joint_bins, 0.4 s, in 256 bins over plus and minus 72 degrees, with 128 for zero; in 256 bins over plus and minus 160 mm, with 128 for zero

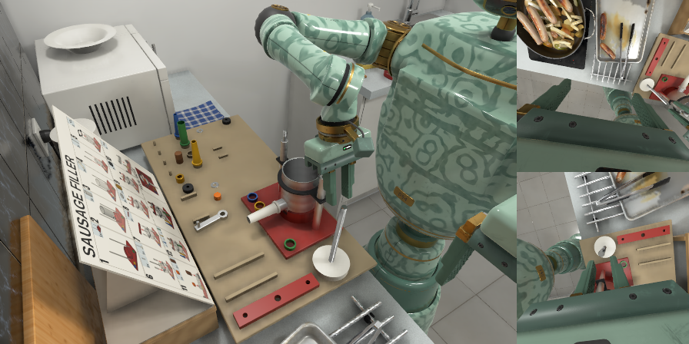R joints 108 19 -91 103 -101 90 -33, 399 22 274, 0 26 -97, 100 1 0, 27. L joints 137 46 -115 81 163 -128 77, 476 324 413, 0 0 -100, 0 -100 0, 110. Torso joints 415. Base. Camera 741 335 730, -35 -65 -67, -88 48 -1

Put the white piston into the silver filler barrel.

119 124 123 128 121 120 134 62 128 128 128 128 128 128 128 255 128 128 128 128
